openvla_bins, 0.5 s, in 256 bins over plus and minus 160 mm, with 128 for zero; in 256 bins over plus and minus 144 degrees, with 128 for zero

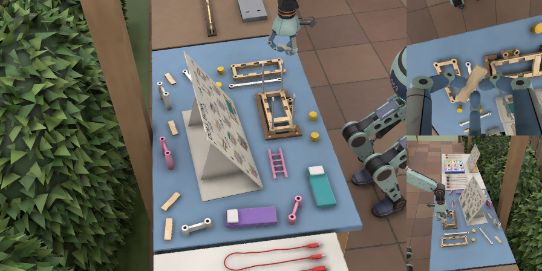R 292 -299 1664, 10 68 72, -59 62 -51, 20, tips 0 -23 132, 13 9 131, -12 9 131. Base. Camera 1164, -10 -70 -71

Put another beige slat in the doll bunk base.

95 159 60 126 108 107 9 128 128 128 128 128 128 128 128 128 128 128 128
